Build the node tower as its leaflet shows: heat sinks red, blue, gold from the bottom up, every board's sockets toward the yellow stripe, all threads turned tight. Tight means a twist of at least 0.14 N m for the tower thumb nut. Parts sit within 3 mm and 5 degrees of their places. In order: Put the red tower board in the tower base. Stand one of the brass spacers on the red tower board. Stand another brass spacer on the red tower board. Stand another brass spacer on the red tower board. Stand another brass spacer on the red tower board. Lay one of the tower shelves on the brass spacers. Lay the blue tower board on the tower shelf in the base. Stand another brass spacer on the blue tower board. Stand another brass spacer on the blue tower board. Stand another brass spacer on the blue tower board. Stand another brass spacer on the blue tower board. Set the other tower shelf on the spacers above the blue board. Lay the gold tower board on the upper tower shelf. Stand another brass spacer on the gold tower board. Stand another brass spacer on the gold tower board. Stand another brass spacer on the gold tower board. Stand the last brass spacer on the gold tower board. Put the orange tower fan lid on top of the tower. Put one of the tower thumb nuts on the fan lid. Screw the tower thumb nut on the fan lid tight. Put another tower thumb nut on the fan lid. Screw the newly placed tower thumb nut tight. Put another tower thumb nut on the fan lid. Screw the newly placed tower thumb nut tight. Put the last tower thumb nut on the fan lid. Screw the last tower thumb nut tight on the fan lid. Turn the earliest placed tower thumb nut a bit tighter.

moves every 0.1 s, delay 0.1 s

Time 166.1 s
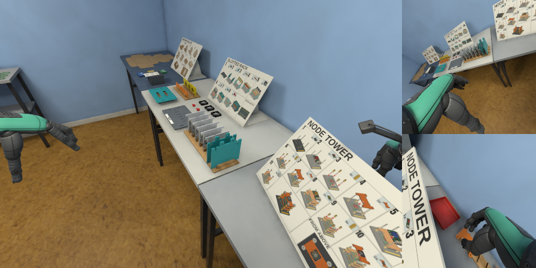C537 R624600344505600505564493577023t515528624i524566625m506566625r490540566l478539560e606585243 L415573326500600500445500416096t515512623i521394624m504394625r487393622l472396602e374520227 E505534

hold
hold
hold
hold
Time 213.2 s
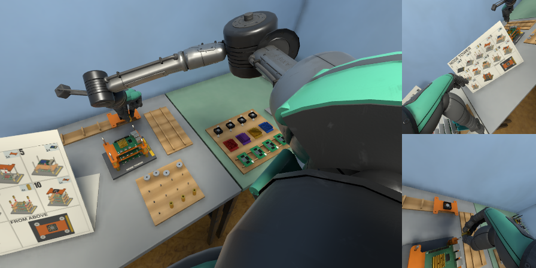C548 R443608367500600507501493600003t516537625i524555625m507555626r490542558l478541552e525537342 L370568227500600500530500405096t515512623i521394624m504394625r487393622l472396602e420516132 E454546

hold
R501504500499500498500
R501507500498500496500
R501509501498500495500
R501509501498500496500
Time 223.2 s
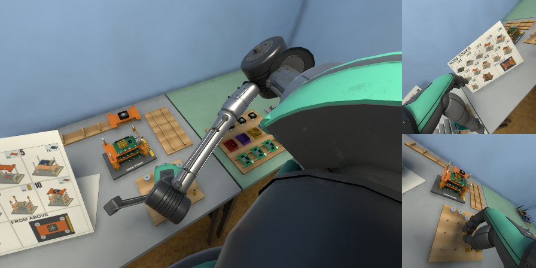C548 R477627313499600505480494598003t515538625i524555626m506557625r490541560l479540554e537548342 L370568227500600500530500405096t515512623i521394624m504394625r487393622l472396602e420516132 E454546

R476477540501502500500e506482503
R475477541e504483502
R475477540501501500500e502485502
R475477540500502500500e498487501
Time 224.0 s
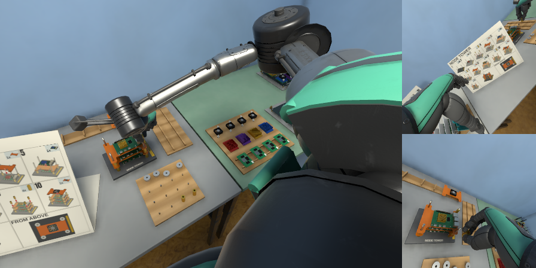C548 R456608347499600506485494599003t515538625i524555626m506557625r490541560l479540554e539534344 L370569227500600500530500405096t515512623i521394624m504394625r487393622l472396602e420516132 E454546

R494504509
R499506502
hold
R501500500
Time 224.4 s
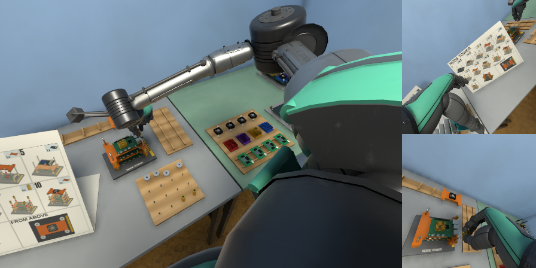C548 R454609351499600507485493599003t515538625i524555626m506557625r490541560l479540554e537534344 L370568227500600500530500405096t515512623i521394624m504394625r487393622l472396602e420516132 E454546

hold
hold
R501503500
R501506500
R502508500
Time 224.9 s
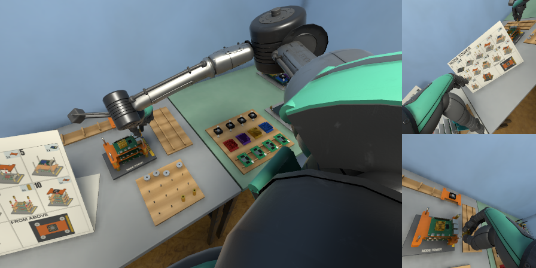C548 R454610351499600507485493599003t515538625i524555626m506557625r490541560l479540554e537535344 L370568227500600500530500405096t515512623i521394624m504394625r487393622l472396602e420516132 E454546

R501507500
R501504500
hold
hold
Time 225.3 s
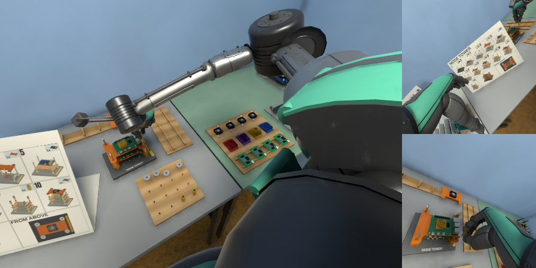C548 R455612351499600507485493599003t515538625i524555626m506557625r490541560l479540554e537536344 L370568227500600500530500405096t515512623i521394624m504394625r487393622l472396602e420516132 E454546

hold
R499502499t502506498r500501499l500500499
R499505499
R499506499
R500505500
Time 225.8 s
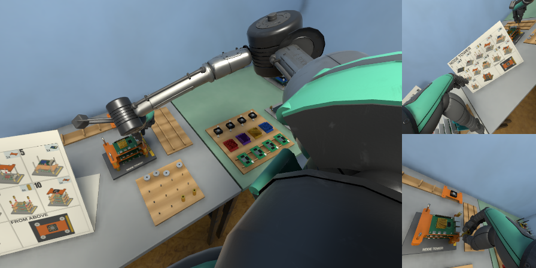C548 R455614351499600507485493599003t515538625i524555626m506557625r490542559l478540554e537536344 L370568227500600500530500405096t515512623i521394624m504394625r487393622l472396602e420516132 E454546

R500503500
hold
Rt501507498
hold
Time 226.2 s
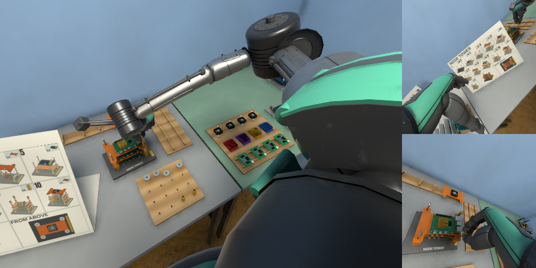C548 R454615350498600507485493599003t515538625i524555626m506557625r490542559l478540554e536537343 L370568227500600500530500405096t515512623i521394624m504394625r487393622l472396602e420516132 E454546

R500501500m500497498
R500505500
R500510500i499495498
R500511500
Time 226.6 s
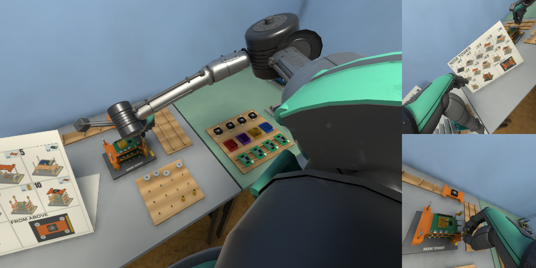C548 R454616351499600507485493599003t515538625i524555626m506557625r490542559l478540554e536538343 L370568227500600500530500405096t515512623i521394624m504394625r487393622l472396602e420516132 E454546

R500510500t501505498i499496498m500498499
R500506499i499497499
hold
Rr500500501
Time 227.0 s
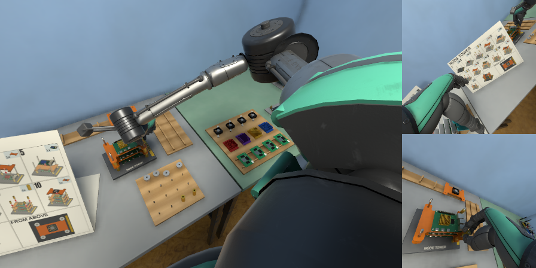C548 R454620350499600507485493599003t515539624i524556626m506557625r490542559l478540554e535539343 L370568227500600500530500405096t515512623i521394624m504394625r487393622l472396602e420516132 E454546

R500500500
Rt501503499e497497500
Rt500501500i500499500m500499500r500500499
Rt500499500i500501500m500501500r500500499
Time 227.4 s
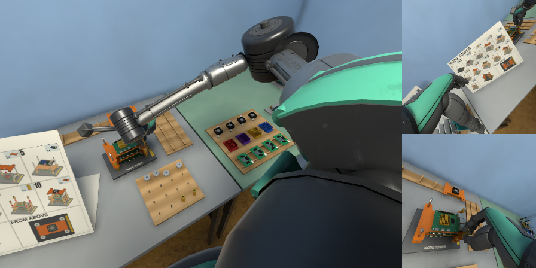C548 R454620351499600507485493599003t515538624i524556626m507558625r490542560l478540554e535539343 L370568227500600500530500405096t515512623i521394624m504394625r487393622l472396602e420516132 E454546

Rt500499500i500502500m500502500
Rt500498500i500503500m500502500
Rt500498500i500503500m500503500
Rt500494500i500508500m500506500r500500501l500500501
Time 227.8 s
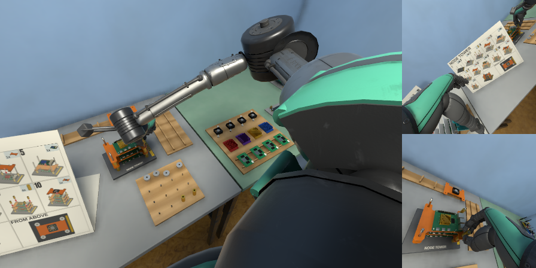C548 R454620350499600507485493599008t515536624i524558626m507560625r490541559l478540553e535539343 L370568227500600500530500405096t515512623i521394624m504394625r487393622l472396602e420516132 E454546

Rt500492500i500510500m500507500r500499503l500499503
Rm500504500r500498503l500499504
Ri499502500m500501500r500498503l501499504
Rr500499503
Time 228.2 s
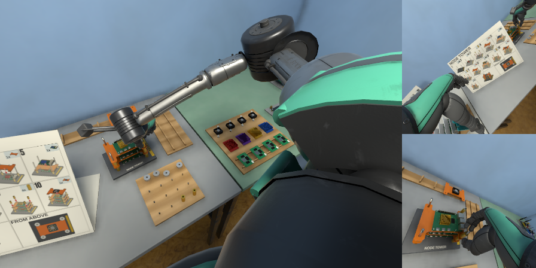C548 R454620351499600507485493599022t515529624i524567626m507566625r490540561l478539556e535539343 L370568227500600500530500405096t515512623i521394624m504394625r487393622l472396602e420516132 E454546

Rl501500502
Rr500500502
Rl500500501
R500499500r500501501
R500494500r500501501
R501487499
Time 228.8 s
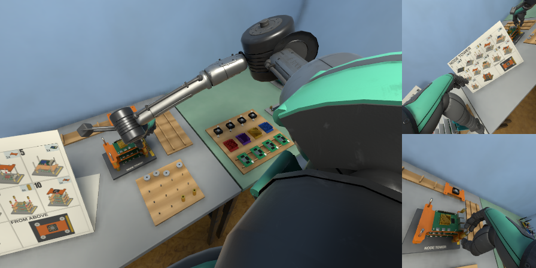C548 R454620351499600507485493599023t515528624i523566626m507566625r490540565l479539560e535539343 L370568227500600500530500405096t515512623i521394624m504394625r487393622l472396602e420516132 E454546

R505481494
R511479487500501500500
R522487477500502499500
R530498467500502499500e515499500
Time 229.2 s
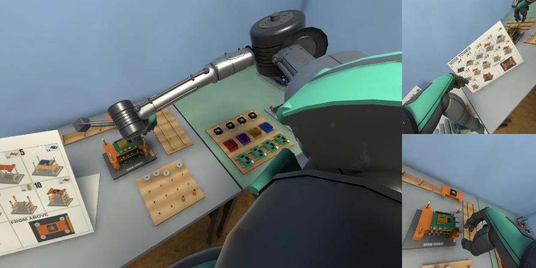C548 R458612347498600507486493599023t515528624i523566626m507566625r490540566l479539560e538536343 L370568227500600500530500405096t515512623i521394624m504394625r487393622l472396602e420516132 E454546

R534509462500502500500e513504499
R534515462500502500500e510508499
R533519462500502500500e506513498
R532521463500502500500e503515498
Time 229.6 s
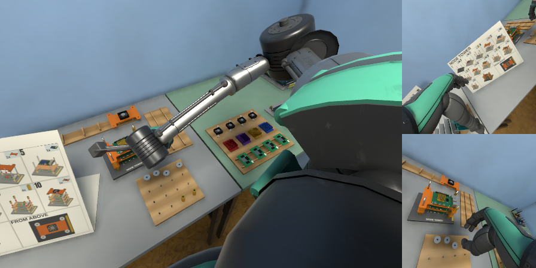C548 R472616331499600507489492599023t515528624i523566626m507566625r490540566l479539560e543538343 L370568227500600500530500405096t515512623i521394624m504394625r487393622l472396602e420516132 E454546

R532522464499502499500e499516497
R531522465499502499500e497518497
R528521469500502500500e496518497
R523520474
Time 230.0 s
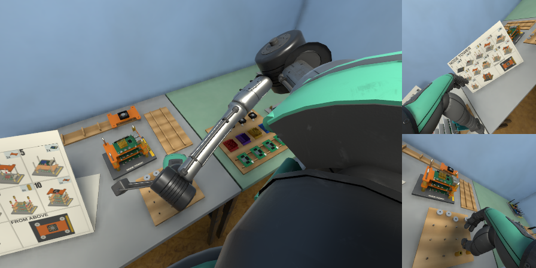C548 R486625316499600507492493599023t515528624i523566626m507566625r490540566l479539560e544545342 L370568227500600500530500405096t515512623i521394624m504394625r487393622l472396602e420516132 E454546

R514517484
R505514494
R501508499
R500503500
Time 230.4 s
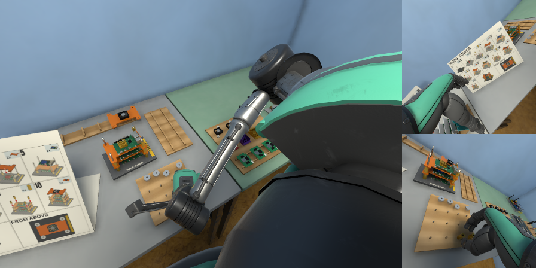C548 R491632310499600507493493599023t515528624i523566626m507566625r490540566l479539560e542551341 L370568227500600500530500405096t515512623i521394624m504394625r487393622l472396602e420516132 E454546

hold
hold
R500503501499501500500
R500507502
R501511502499500500500
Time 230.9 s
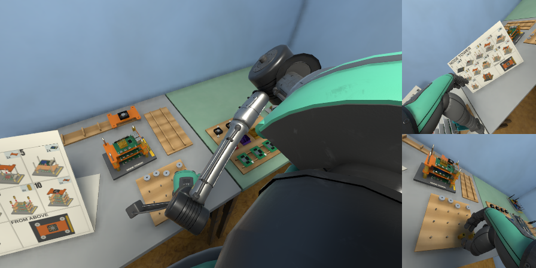C548 R491633310499600507493493600023t515528624i523566626m507566625r490540566l479539560e542551341 L370568227500600500530500405096t515512623i521394624m504394625r487393622l472396602e420516132 E454546

R501513501e506510497
R501511501e506510496
R500508501
R500504500
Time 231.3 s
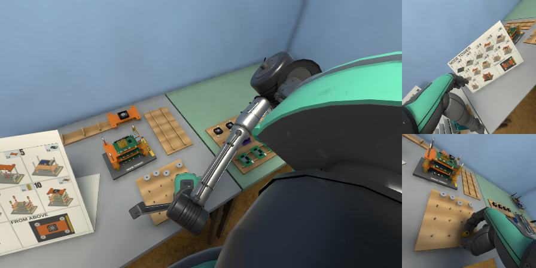C548 R491638311500600506493494600023t515528624i523566626m507566625r490540566l479539560e544554340 L370568227500600500530500405096t515512623i521394624m504394625r487393622l472396602e420516132 E454546

hold
hold
hold
Rt500504500i500494499m500496500
hold
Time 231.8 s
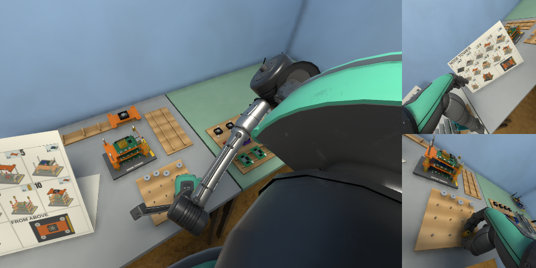C548 R491639311499600506493494600023t515528624i523566626m507566625r490540566l479539560e544555339 L370569227500600500530500405096t515512623i521394624m504394625r487393622l472396602e420516132 E454546

Rt500504500i500495500m500496500
Rt500504500i500496500m500496500
Rt500504500i500496500m500496500
Rt500504500i500495500m500495500
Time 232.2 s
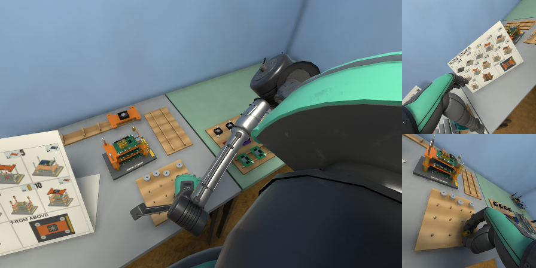C548 R491639311499600506493494600013t515533624i524560625m507561625r490540566l479539560e544555340 L370569227500600500530500405096t515512623i521394624m504394625r487393622l472396602e420516132 E454546

Rt500504500i500496500m500495500
Rt500504500i500495500m500495500
Rt500501500i500499500m499500500
Rt500505498i499498499m500499499r500500499l500500499
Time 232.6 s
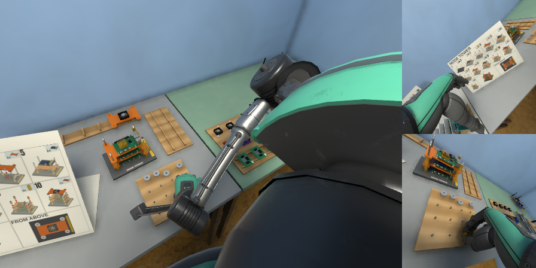C548 R491639311499600506493494600005t515536625i524555626m507556626r490540566l479539560e544555340 L370569227500600500530500405096t515512623i521394624m504394625r487393622l472396602e420516132 E454546

Rt501508497i499497498m500498498r500500497l501500497
Rm500497498
Ri499495499m500496499r500500497l501501497
Rr500500497l501500497
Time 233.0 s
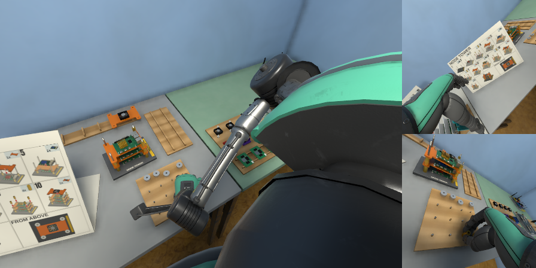C548 R491639311499600506493494600003t515538624i524555625m506556625r490540563l479539557e544555339 L370569227500600500530500405096t515512623i521394624m504394625r487393622l472396602e420516132 E454546

Rl500500498
Rr500500497l500500498
hold
hold
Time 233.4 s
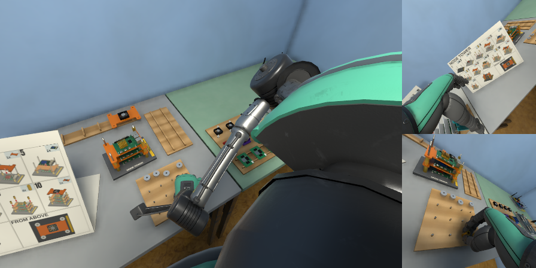C548 R491639311499600506493494600003t515537624i524555626m507556625r490540560l479539554e544555340 L370569227500600500530500405096t515512623i521394624m504394625r487393622l472396602e420516132 E454546

R500497500i499496498r500501499l500501499
R500492500
R497484501500499500500
R490476504500498500500r499501499l500501499
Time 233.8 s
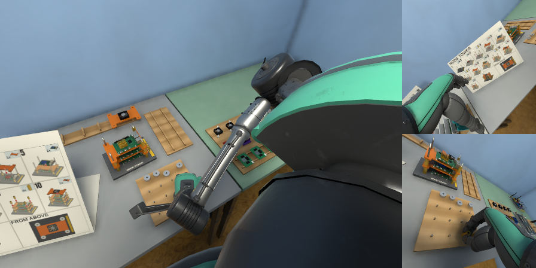C548 R491637311499600506493494600003t515537624i524555625m507556625r490541559l479540553e544555340 L370569227500600500530500405096t515512623i521394624m504394625r487393622l472396602e420516132 E454546

R480474509500496500500
R467477514500493500500e489485505
R459480518500492500500e484484505
R456481519500492500500e483486504
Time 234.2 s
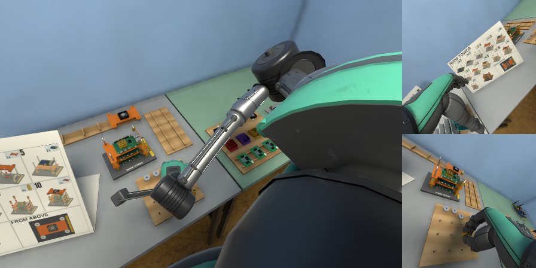C548 R480627315499600506485494599003t515537624i524555625m507556625r490541558l478541552e543549341 L370568227500600500530500405096t515512623i521394624m504394625r487393622l472396602e419516132 E454546

R457480519500491500500e485486503
R458480518501491500500e483488502
R457480519501491500500e484488502
R457481519500491500500e484488501
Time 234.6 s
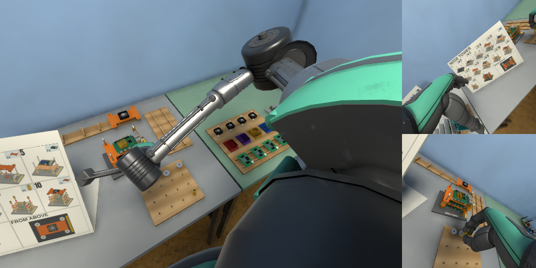C548 R462619323499600506473494596003t515537624i524555625m507556625r490541558l478541552e536543343 L370568227500600500530500405096t515512623i521394624m504394625r487393622l472396602e420516132 E454546

R457480519500491501500e484488500
R457480518500491501500e482489499
R460482517501492501500e483491499
R464484516501493501500e484493498
